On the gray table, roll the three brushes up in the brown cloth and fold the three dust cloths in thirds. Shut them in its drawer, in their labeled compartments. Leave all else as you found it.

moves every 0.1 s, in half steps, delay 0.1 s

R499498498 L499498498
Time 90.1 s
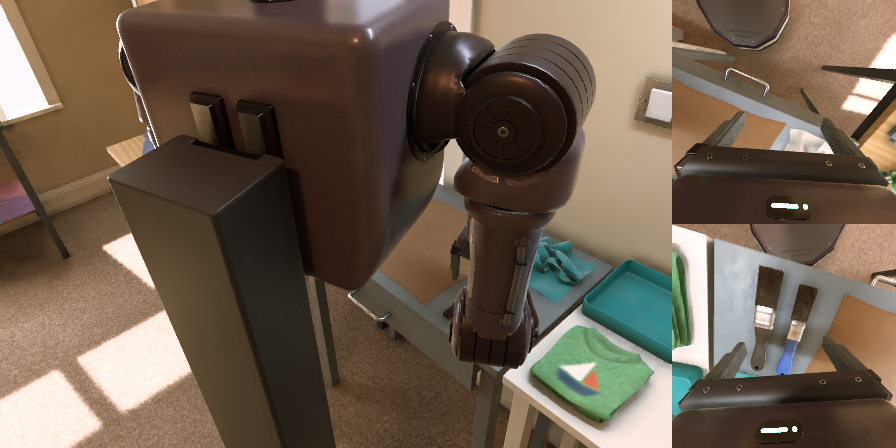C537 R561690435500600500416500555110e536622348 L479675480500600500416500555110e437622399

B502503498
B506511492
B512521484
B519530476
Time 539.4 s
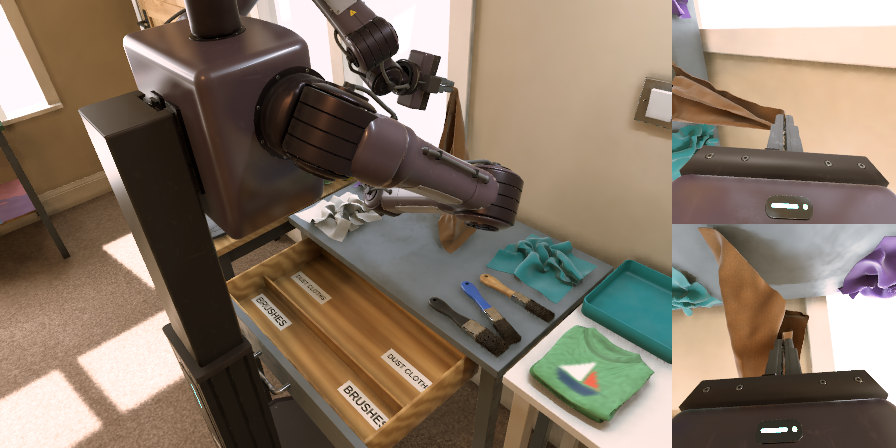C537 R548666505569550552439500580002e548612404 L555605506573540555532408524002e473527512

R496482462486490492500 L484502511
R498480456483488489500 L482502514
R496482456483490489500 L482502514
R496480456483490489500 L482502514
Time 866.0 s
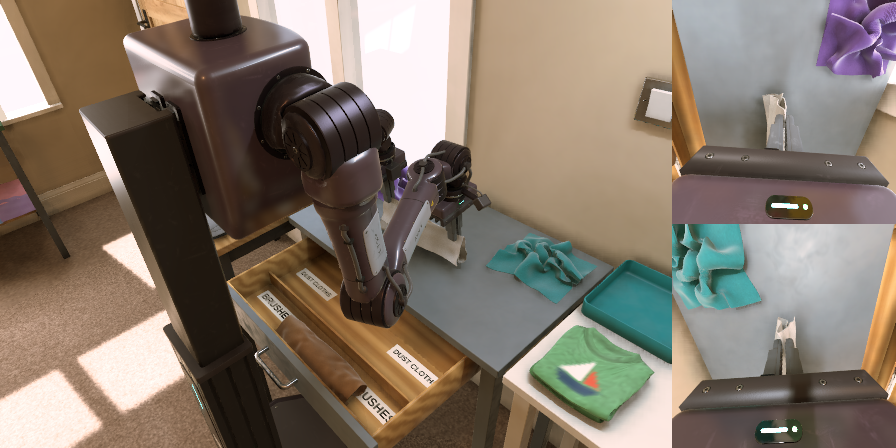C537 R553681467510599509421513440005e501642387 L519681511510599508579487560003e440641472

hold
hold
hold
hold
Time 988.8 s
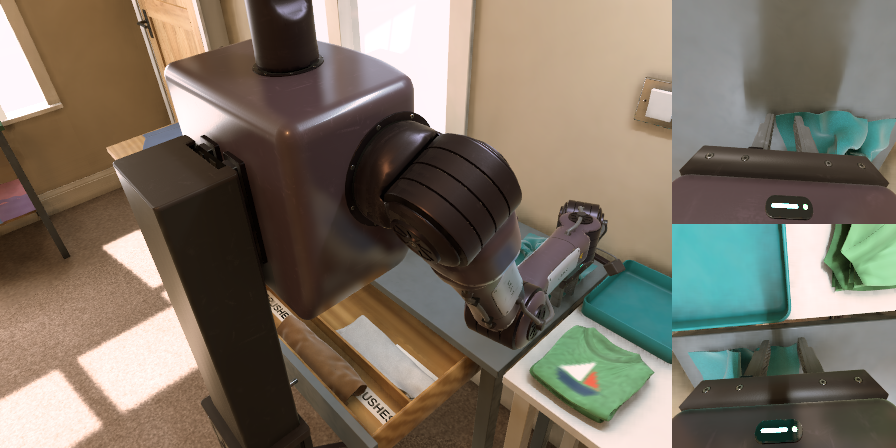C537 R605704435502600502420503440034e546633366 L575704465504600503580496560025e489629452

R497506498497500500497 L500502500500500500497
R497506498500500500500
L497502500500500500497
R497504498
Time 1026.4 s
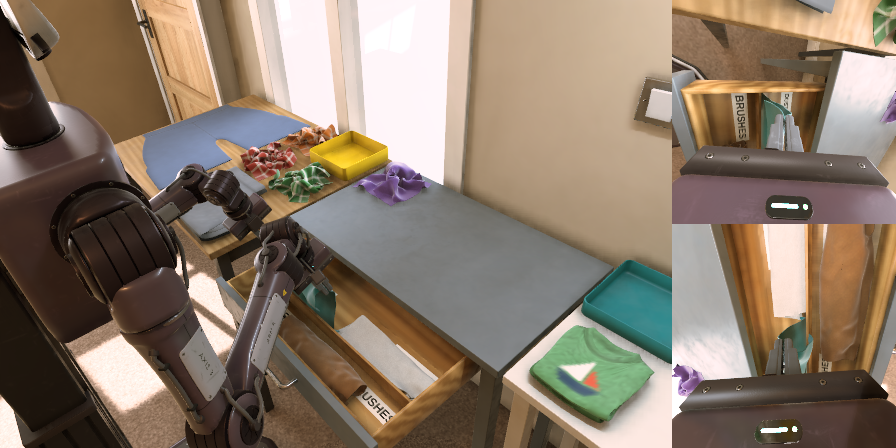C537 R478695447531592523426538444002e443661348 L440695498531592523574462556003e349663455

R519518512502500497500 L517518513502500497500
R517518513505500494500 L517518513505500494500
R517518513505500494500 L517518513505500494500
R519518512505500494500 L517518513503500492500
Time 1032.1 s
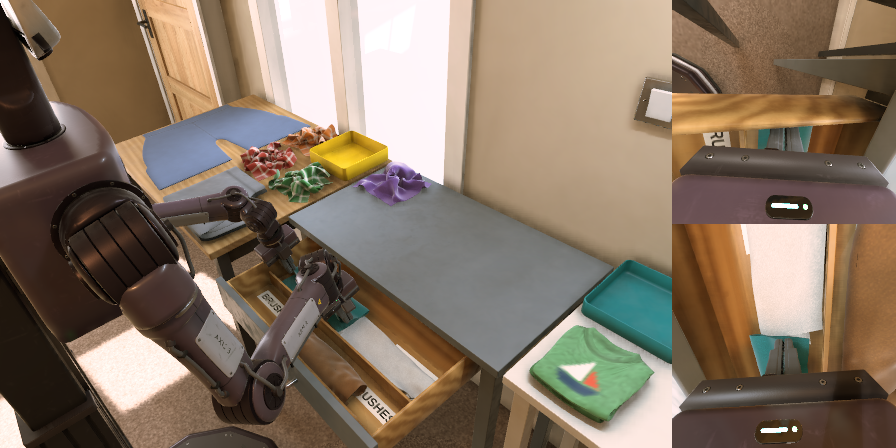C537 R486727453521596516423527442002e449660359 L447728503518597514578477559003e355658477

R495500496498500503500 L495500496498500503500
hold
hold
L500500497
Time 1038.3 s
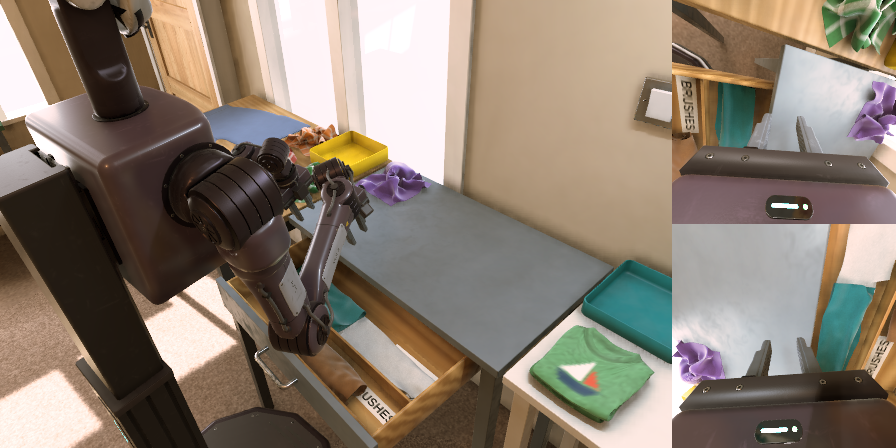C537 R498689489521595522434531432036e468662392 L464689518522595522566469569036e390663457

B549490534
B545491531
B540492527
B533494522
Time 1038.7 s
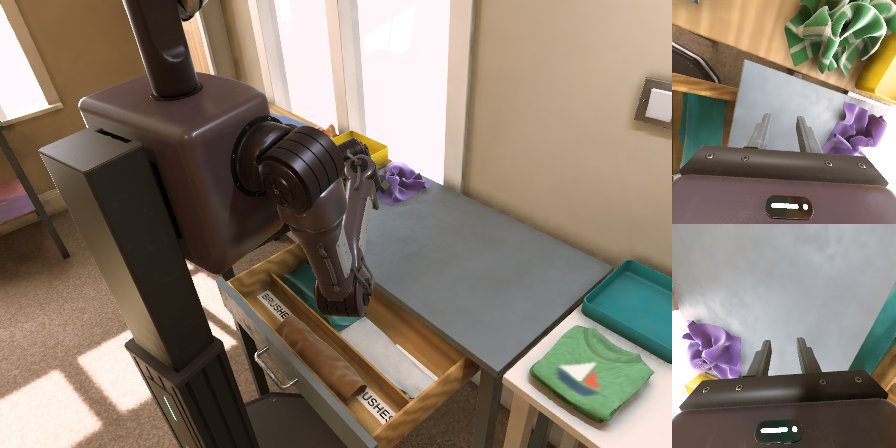C537 R508689513519595524442531425036e490662415 L471689538519595524558469576036e405663470

B525495518
B516497512
B507498505
hold
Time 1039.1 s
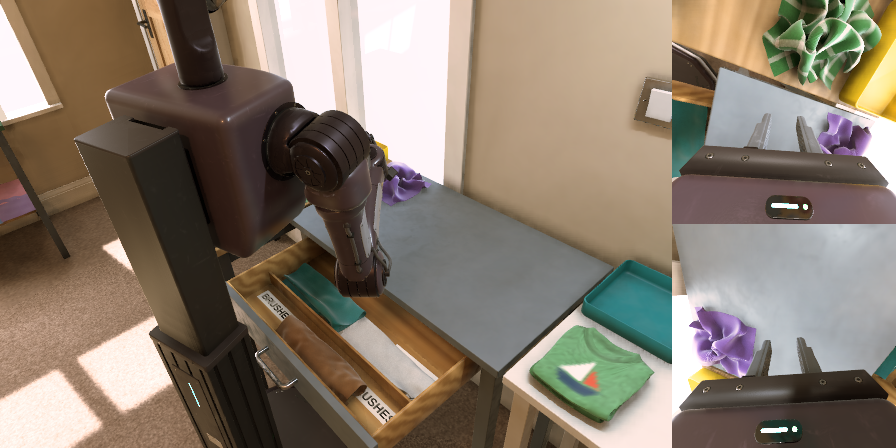C537 R510689521518595525445531423036e497662422 L472689545518595525555469578036e409663474

hold
hold
hold
hold
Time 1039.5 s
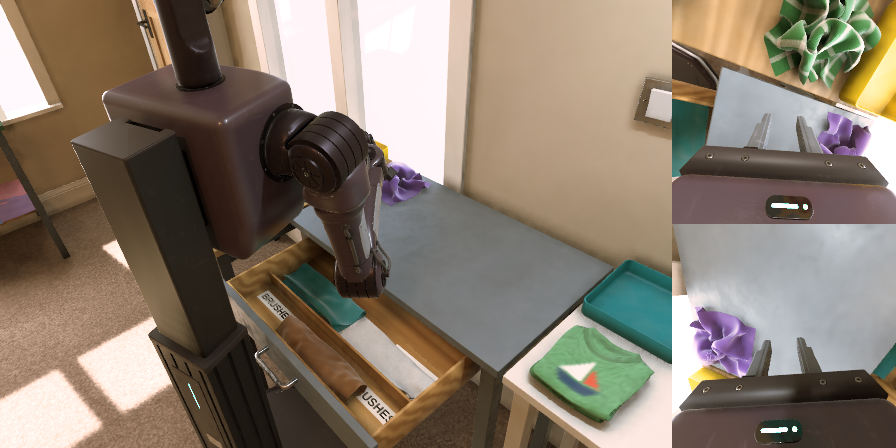C537 R510689520518595525445531423036e497662422 L472689544518595525555469578036e409663474

Le491502504
R498498497 Le478504503
Le472504505
Le473502507
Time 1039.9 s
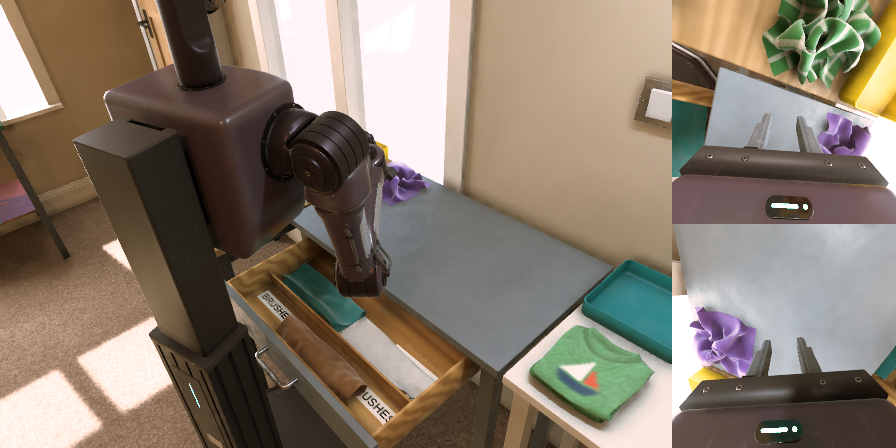C537 R510689520518595525444531423036e497662422 L472689545518595525555469578036e407663475

Le476502507
R500500500500502500500 L503498500500502500500e484502509
R506502508497508502500 L517500515497508502500
R510504515493516507500 L535500529495516506500
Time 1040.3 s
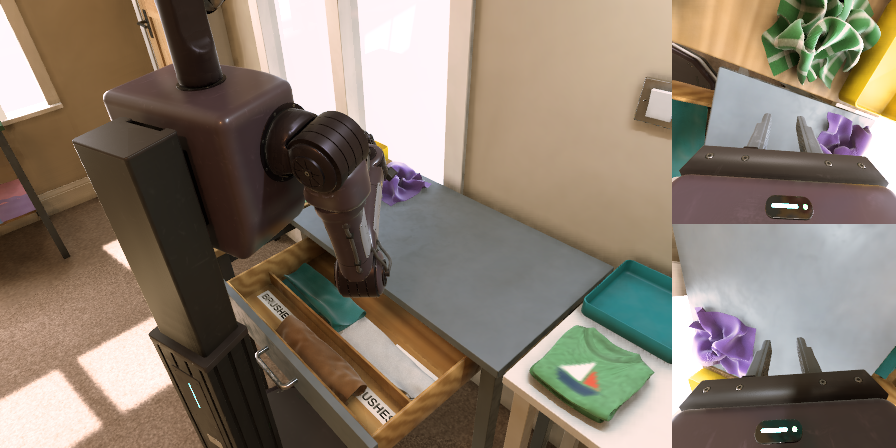C537 R511689521518596523442530424036e497662424 L474689546518596523557471577036e404663477

R514506520491518508500 L545500540493520507500
R512506521493518507500 L545500540491520508500
R511506519493520507500 L542500536493520507500
R511504519493520507500 L541498535494520509500
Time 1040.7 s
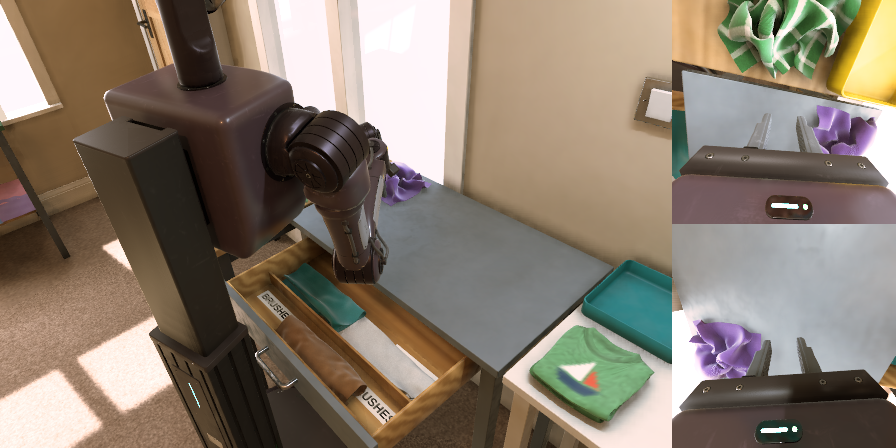C537 R513691526515598516432522430036e496661430 L483689554515598515568478570036e415661484

R511504519493520507500 L542498536493520507500
R513506518491518508500 L543500538493518507500
R515514521491510508500 L541508535492510510500
R517522527493504507500 L539516531492504510500
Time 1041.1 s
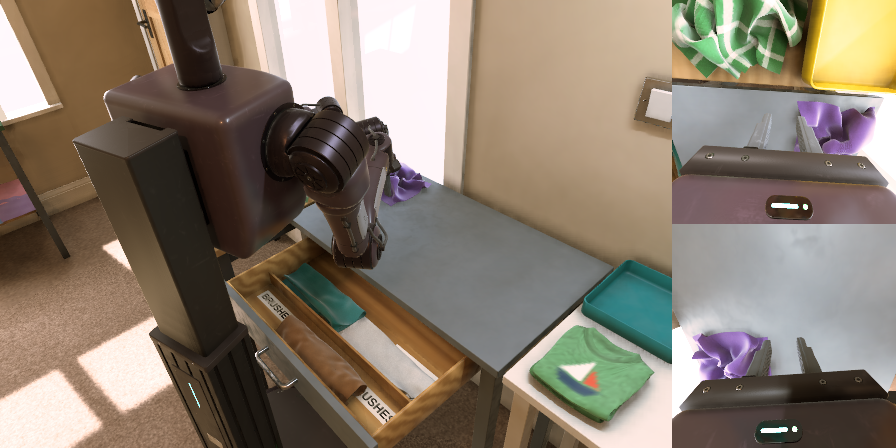C537 R516692530510599508421513440036e496658439 L492690562510599508579487560036e426655496

R519526528494500509500 L539520529494500509500
R520524525496500508500 L537518525494500509500
R512514514498500504500 L520510515496500505500
hold
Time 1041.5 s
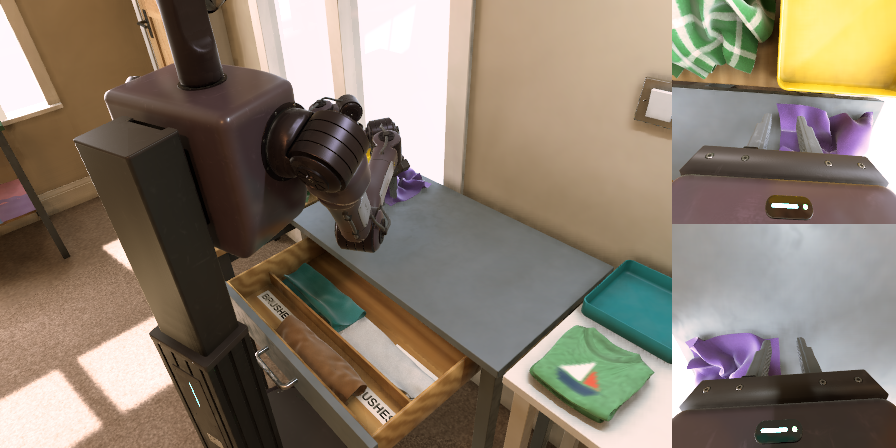C537 R521698537504600503420505440036e498653448 L501695569502600502580497560036e433644510

hold
hold
hold
R500500500
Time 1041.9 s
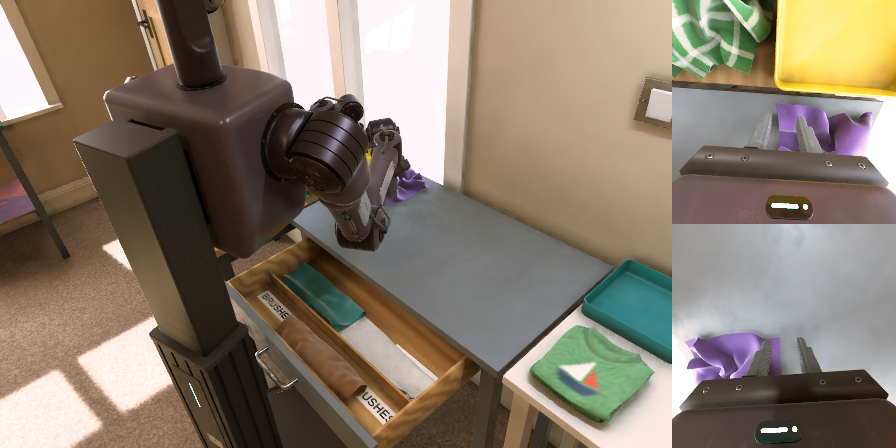C537 R520698536504600503420505440036e498653447 L500694569503600502580497560036e433644510

R500504500 L500502500
R496510498499500503500 L500508500
R496516498 L499514498
R494516499 L499516498
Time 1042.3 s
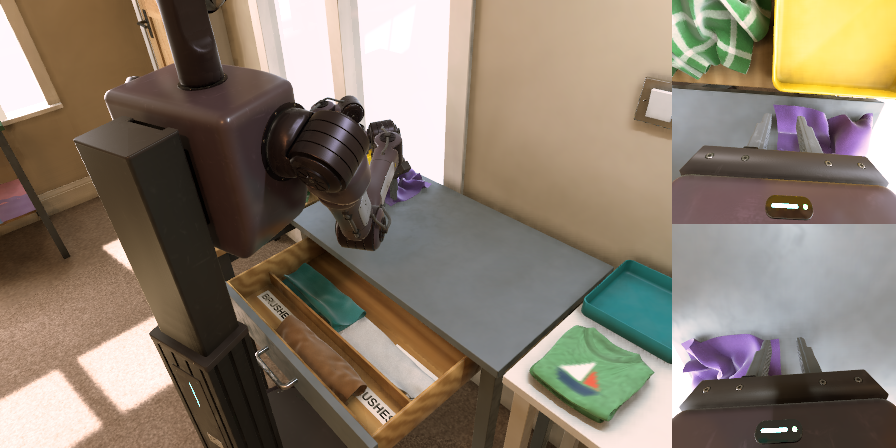C537 R520701537503600503420504440036e498653448 L501697569503600502580497560036e432644511

R497514500498500501500 L500518500
R501510502 L500518500
R508504504 L499516498
R513500508 L499510498
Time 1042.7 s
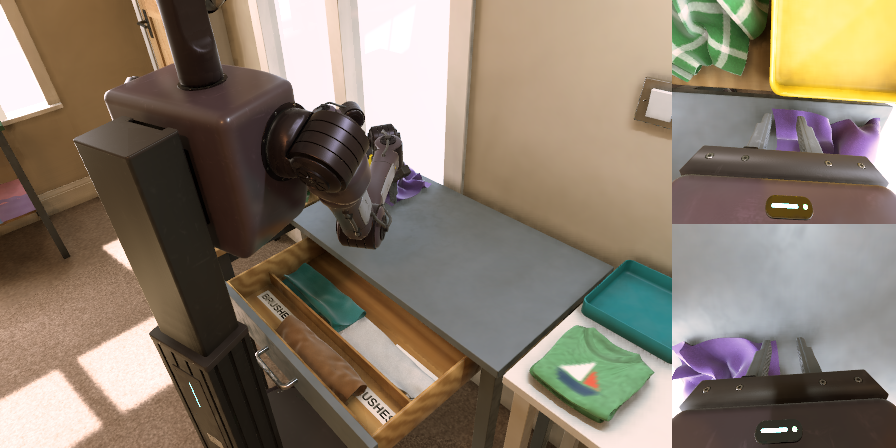C537 R521703537502600502420503440036e499652449 L501701570503600502580497560036e432644512

R517498510 L499506498
R517498510 L499504498
R513498508 L499504498
hold
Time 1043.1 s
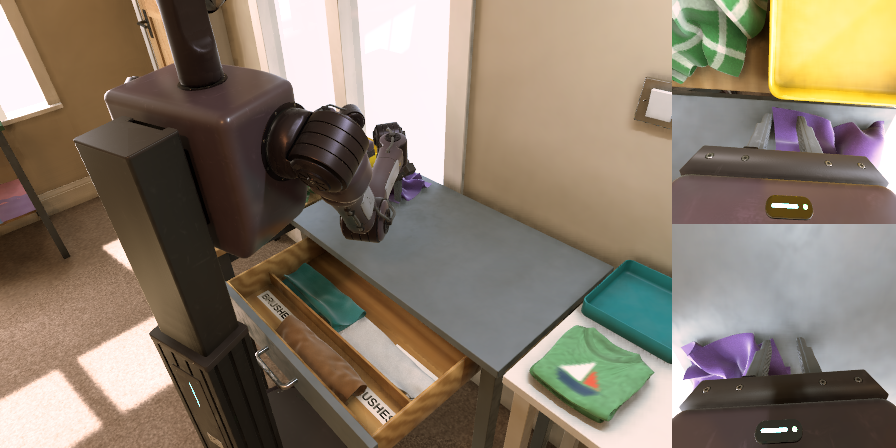C537 R524703540502600502420503440036e501650451 L501703570503600502580497560036e431644512

hold
R499498498
L499498496
hold
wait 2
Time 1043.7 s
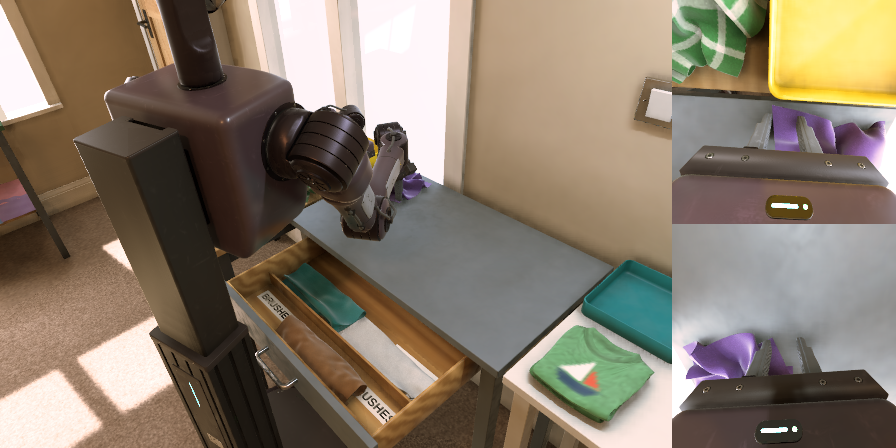C537 R524703540502600502420503440036e502650452 L501703570503600502580496560036e431644512

L498498497
R498498497
hold
L498496497
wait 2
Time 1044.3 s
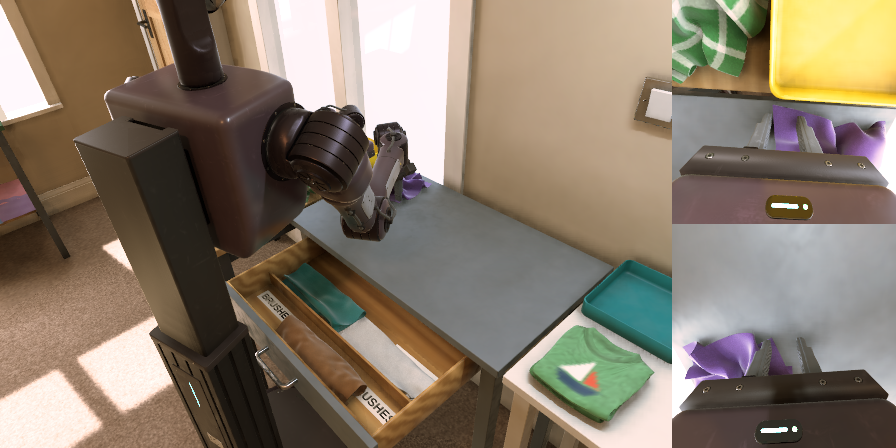C537 R524703540502600502420503440036e501650451 L501702569503600502580496560036e431644512

R500494497502500499500 L498496497
R500490497 L498492497
R499488496502500496500 L498490497
R499488498 L498490497500498500500
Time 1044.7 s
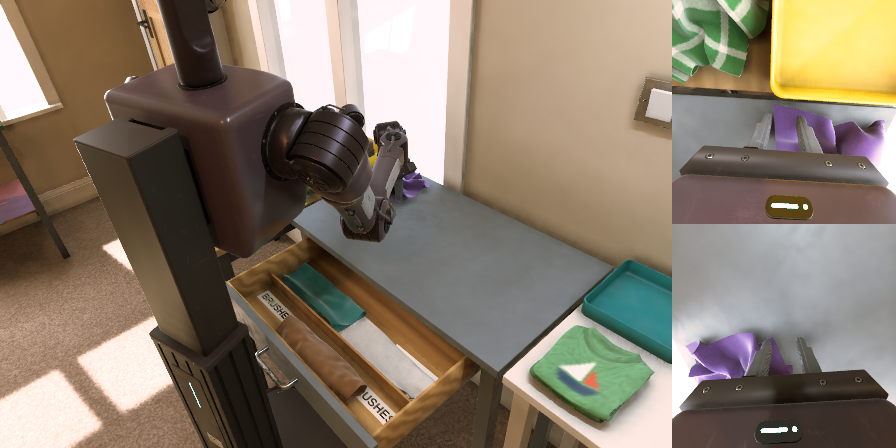C537 R524702540503600503420504440036e501651451 L501702569503600502580496560036e431644512

R504494502 L496494498
R512498506 L494498502
R513498508
R513498508 L494498502
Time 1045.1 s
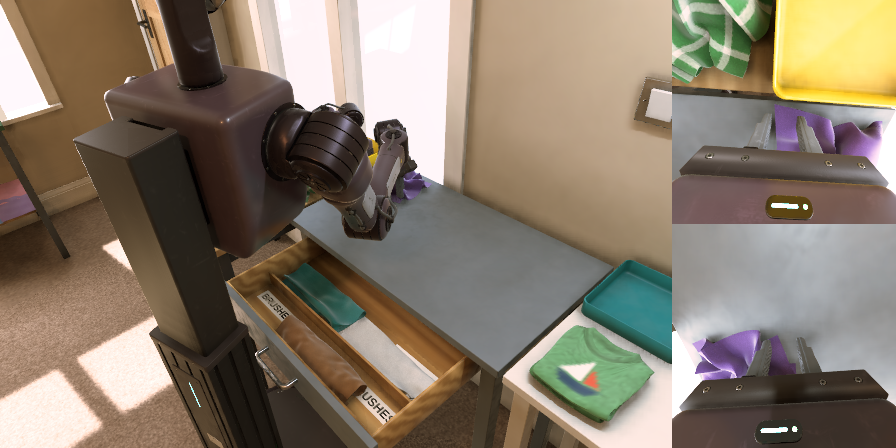C537 R526701541504600503420505440036e502650451 L500701570503600502579497561036e431644512

R507504503 L496502501
R502506499 L496508498
L498506497
R499502498
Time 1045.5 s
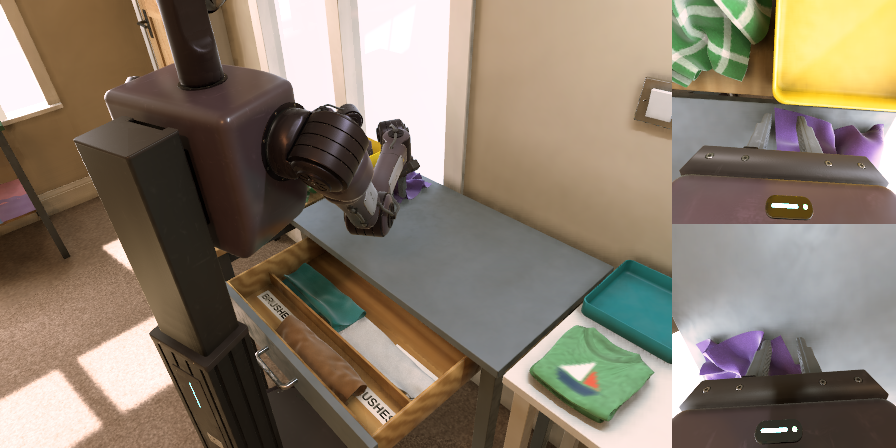C537 R527702542504600503420505440036e503649453 L500702570503600502579496561036e431644512

hold
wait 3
R500500497 L500500497
R500502497 L500502497
R499504498 L499504498
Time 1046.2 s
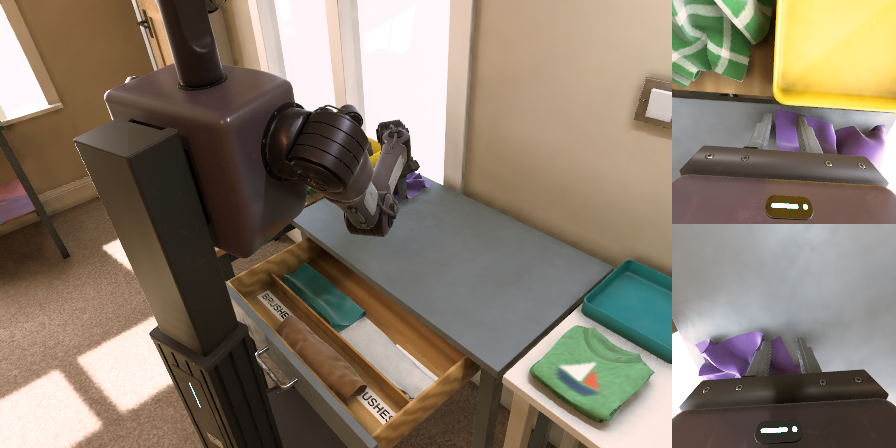C537 R527703542504600503420505440036e504649453 L500703570503600502579497561036e431644512

R499506498 L499504498
R500506497 L499504498
R499504496 L499504498
R499506496 L499504498
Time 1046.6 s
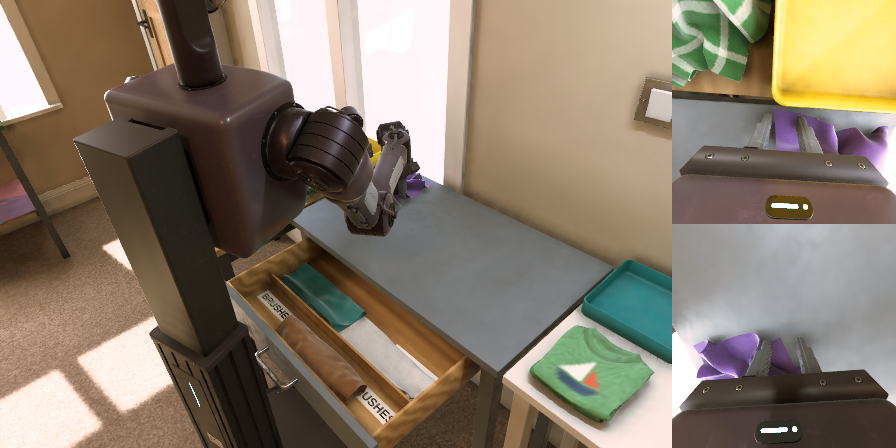C537 R527704542505600503420506440036e504649453 L500704570503600502579496561036e430644512

L499506498
hold
hold
hold
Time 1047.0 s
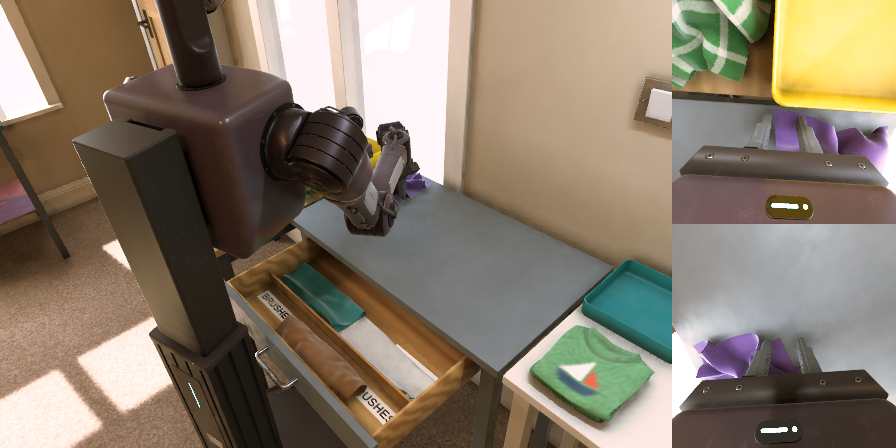C537 R527704542505600504420506440036e504649453 L500704570503600502579497561036e431644513

R501506497500502500497 L499504498500500500497
R501506497500502500508 L499504498500500500508
hold
R501506497498500501497
L498504497500500500497
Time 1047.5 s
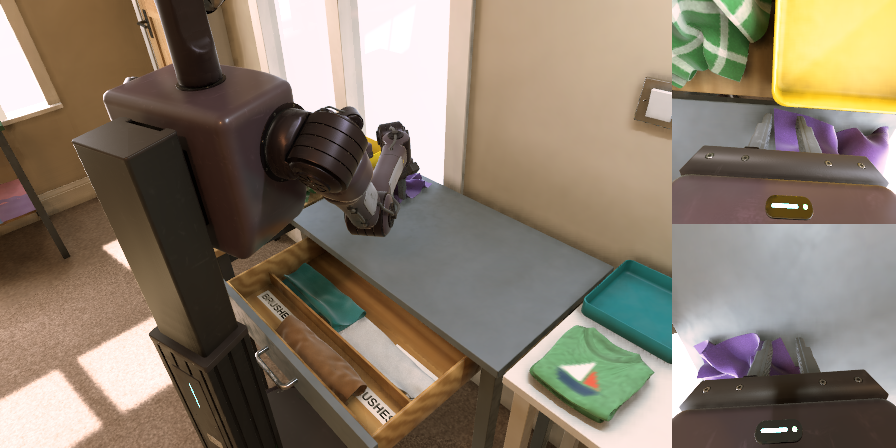C537 R527704542505600504420506440034e504649453 L500704570503600502579497561033e431644513

hold
R499504496500500500508
L498504497500502500508
R497506495498500501497
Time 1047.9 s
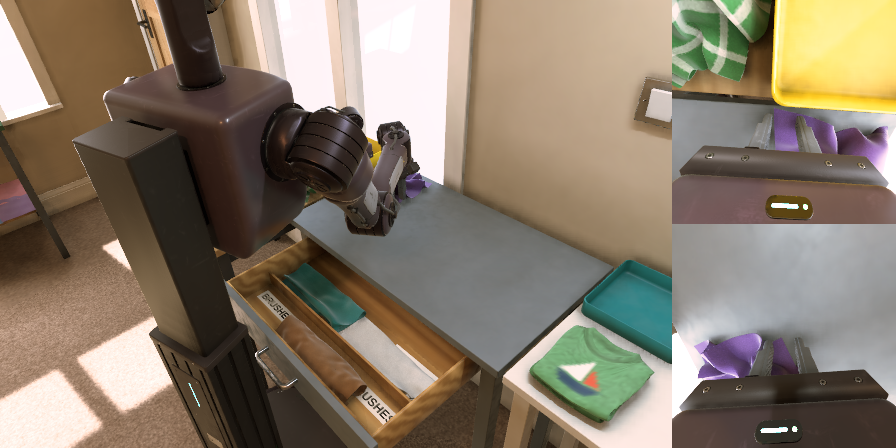C537 R527704542505600504420506440030e504649453 L500704570503600502579497561033e431644513

L496504498500500500497
hold
L498506497
L499506498500500500497
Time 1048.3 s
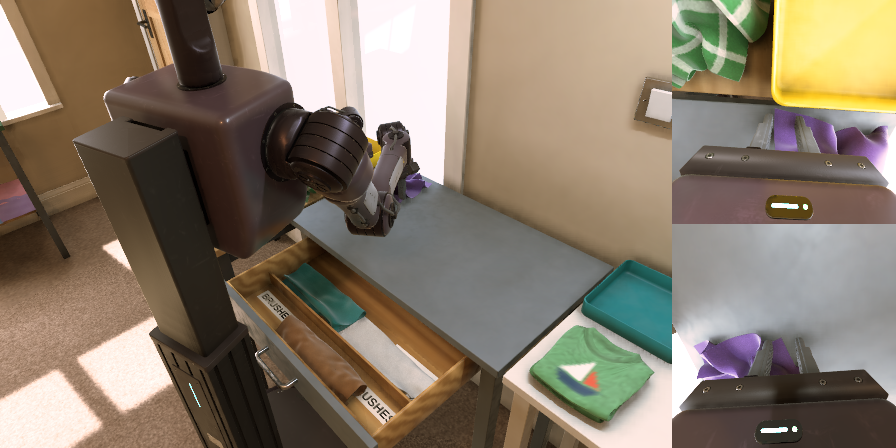C537 R527704542505600504420506440032e504649453 L500704570503600502579496561027e430644513

R499506496498500501497
L496506498498500501497
R498506497498500501497
L498506497500500500497
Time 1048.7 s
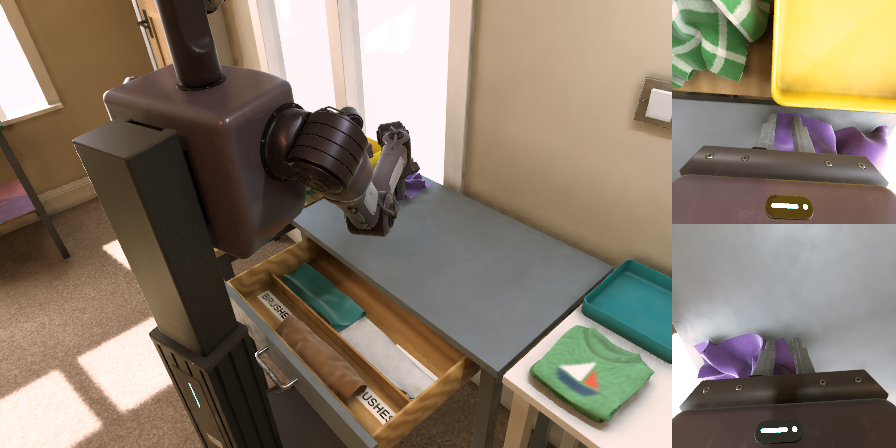C537 R527704542505600504420506440024e504649453 L500704570503600502579496561022e431644513

R498506497500500500497
L495506496498500501497
R498506494498500501497
L495506496500500503497
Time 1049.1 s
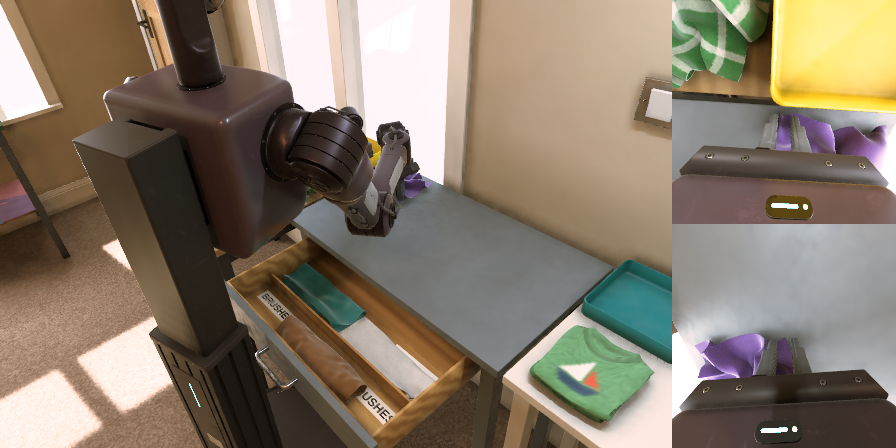C537 R528704542505600505420507440016e504649453 L500704570504600502579496561017e430644513

R497506495498500501497
L495506496498500501497
R497506495498500501497
L497506495498500501497
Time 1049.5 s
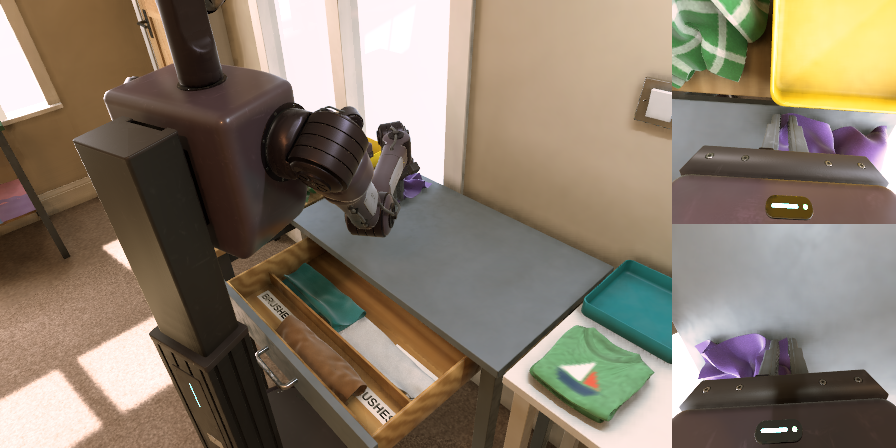C537 R528704542505600504420506440011e504649453 L500704570503600502579496561011e431644513

R498504497498500501497
R498506497
R498506497498498501497
hold
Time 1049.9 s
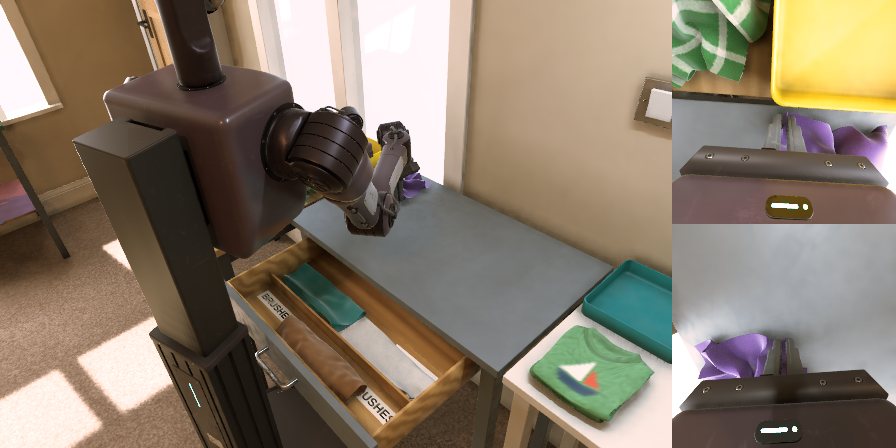C537 R527704542505600504420506440000e504649453 L500704570503600502579496561008e431644513

hold
hold
R497504495
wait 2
L496504498
hold
L498506497501500502497
hold
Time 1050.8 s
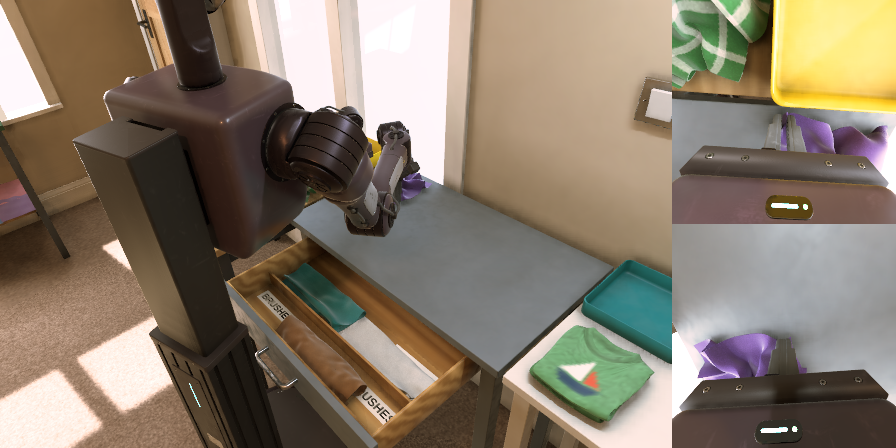C537 R527704542504600504420506440000e504649453 L500704570503600502579496561007e431644513

hold
L498504497500500500508
hold
L498506497498500501497
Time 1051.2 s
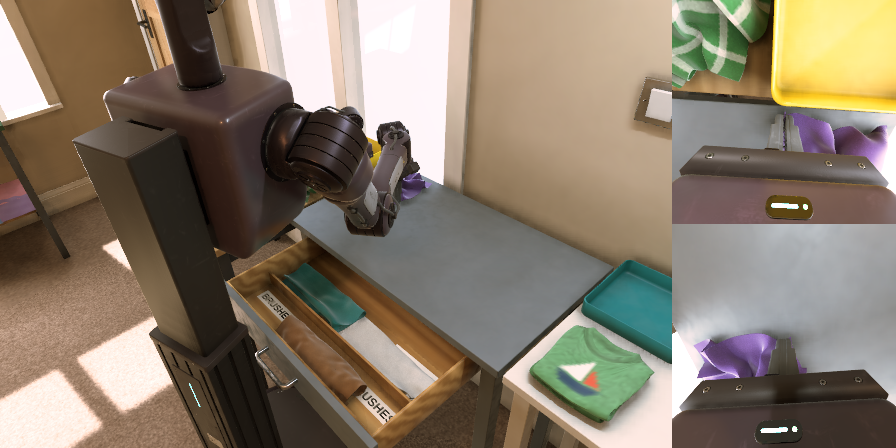C537 R527704542504600504420506440000e504649453 L500704570503600503579496561002e430644513

R499506496 L498506497498500501497
hold
hold
hold
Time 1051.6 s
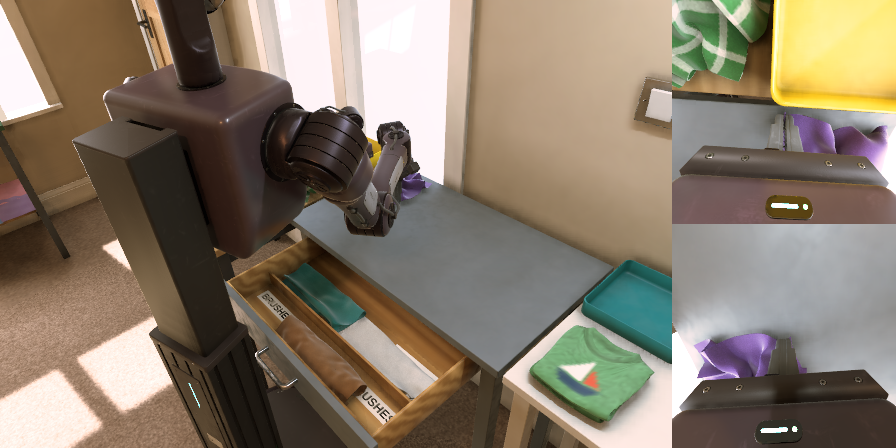C537 R527704542504600504420506440000e504649453 L500704570503600502579496561002e431644513

hold
hold
L496506498500500500508
hold
hold
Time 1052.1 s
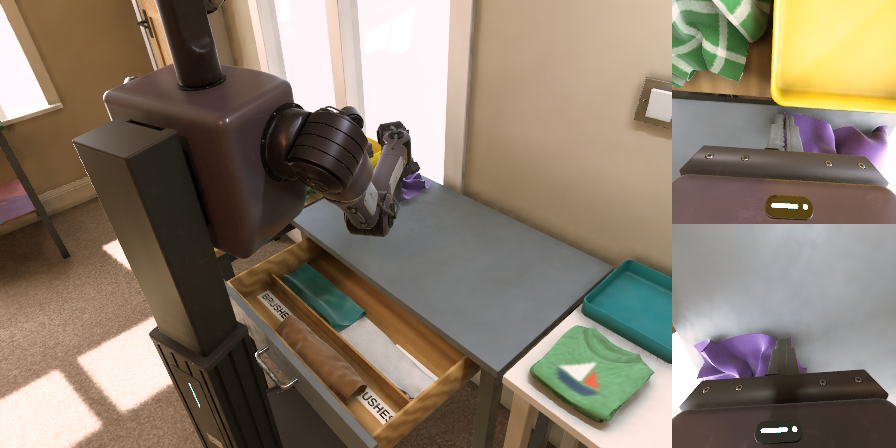C537 R527704542504600504420506440000e504649453 L500704570503600502579496561002e431644513

L498506497498500501505
hold
hold
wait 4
R499492498
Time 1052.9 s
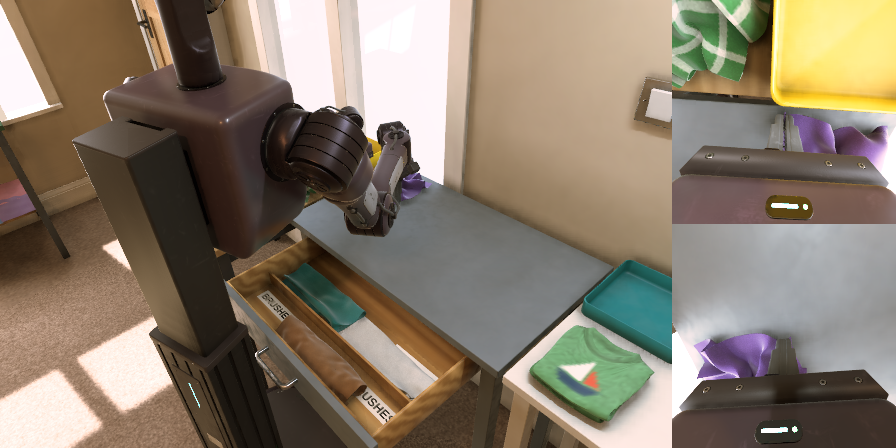C537 R527704542504600504420506440000e504649453 L500704570503600502579497561002e431644513

R499486496497502499500
R498488497
hold
R499498498
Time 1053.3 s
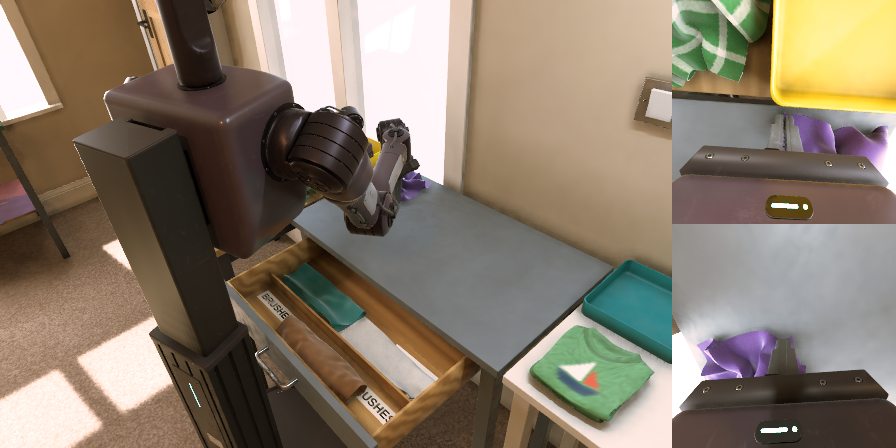C537 R527702542504600503420505440000e504649453 L500704570503600502579497561002e431644513

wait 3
R500498500500500500536
R500496500
R500494500
hold
R502496499500498500500
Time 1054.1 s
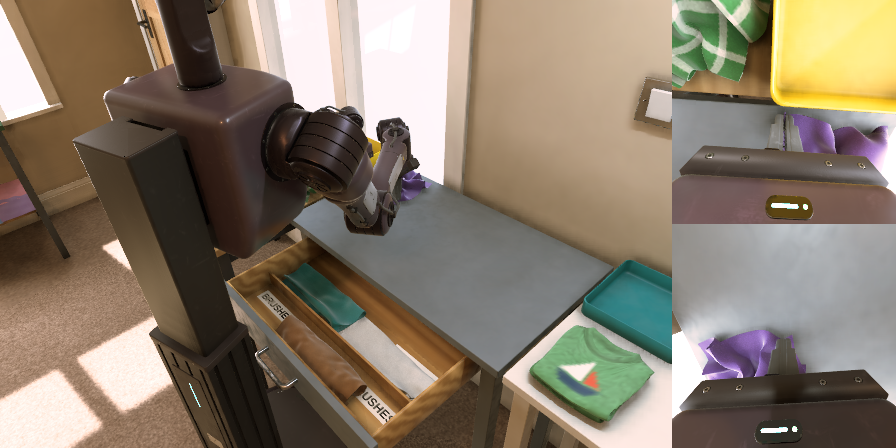C537 R527701542504600503420505440000e504648453 L500704570503600502579497561002e431644513

R502494499
hold
R500496500
R500494500
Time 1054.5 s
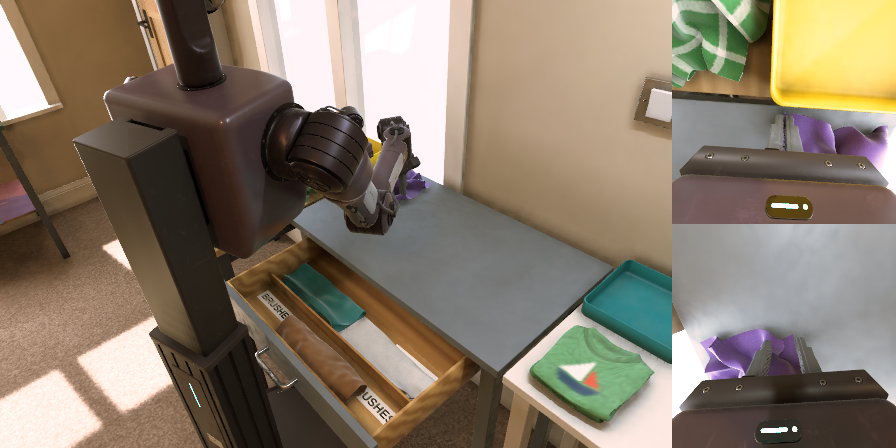C537 R528700542504600503420505440036e504648454 L500704570503600502579497561002e431644513

hold
hold
R498498497
R498500497
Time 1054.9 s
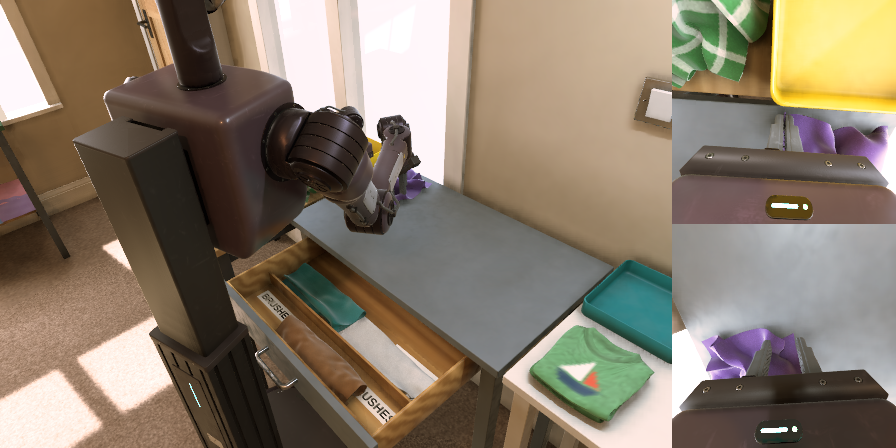C537 R528700542504600503420505440036e504648454 L500704570503600502579497561002e431644513

hold
R499502498
R499504498
R500504497
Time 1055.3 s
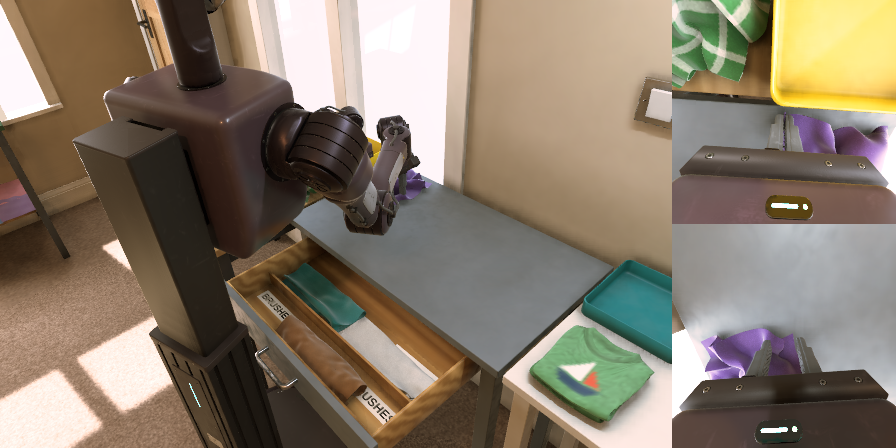C537 R527700542504600503420505440036e503648454 L500704570503600502579497561002e431644513

R500502497
R499502498
hold
hold
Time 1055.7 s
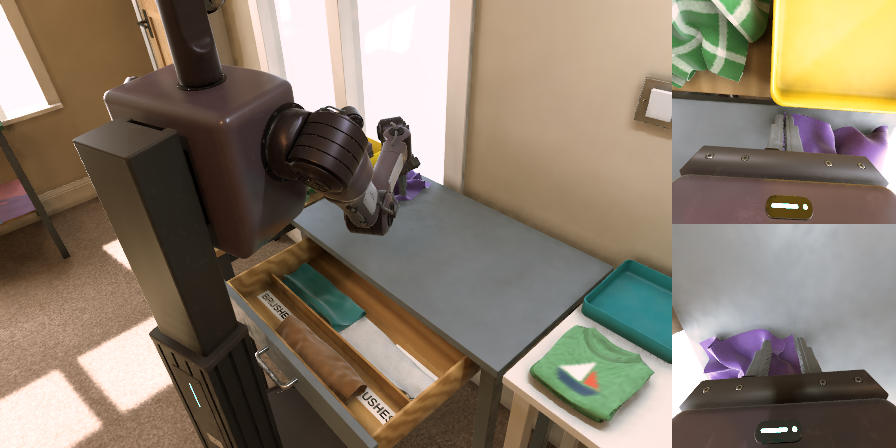C537 R528701542504600503420505440036e504648454 L500704570503600502579497561002e431644513

hold
R493496493501500502500
R486492488
R483492485500500503500
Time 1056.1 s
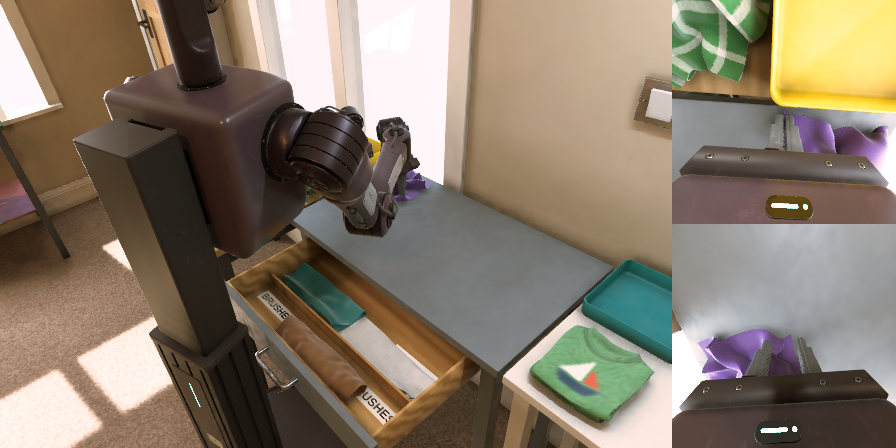C537 R526700541504600503420505440036e502650452 L500704570503600502579497561002e431644513

R482492488
R482498488498500501500
R485500489498500501500
R486502488500500503500
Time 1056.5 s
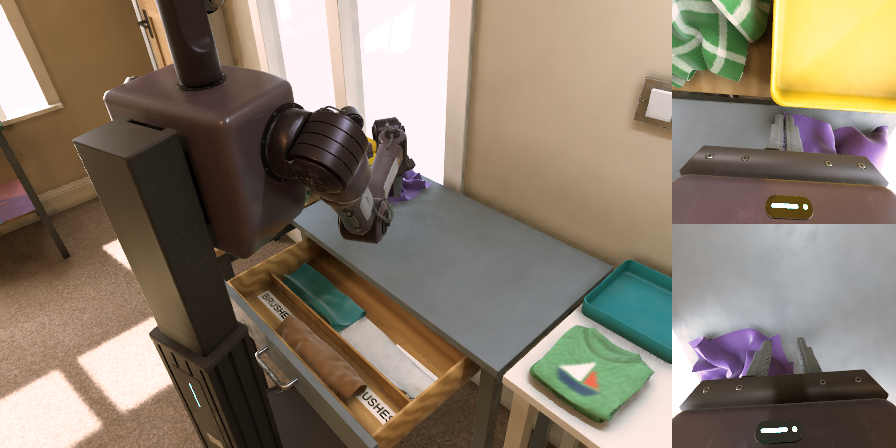C537 R523700539503600502420503440036e500651451 L500704570503600502579497561002e431644513

R488504489500500503500
R493512493498500501500
R497520495
R499516498
